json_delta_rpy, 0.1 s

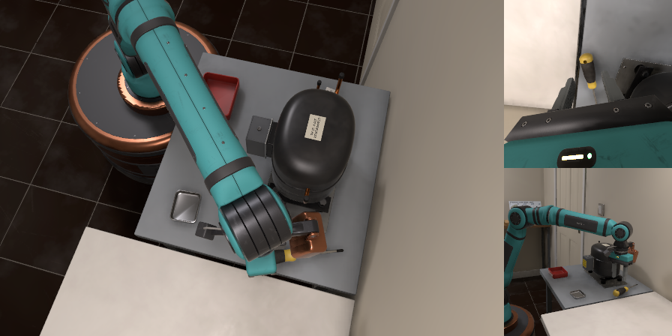R 791 -318 101, 1 1 -100, -70 72 0, 49. Camera 876 -419 864, -24 27 -93, 79 61 -3

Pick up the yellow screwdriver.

{"arm": {"position": {"x": 0.0, "y": 0.0, "z": -4.4}}}
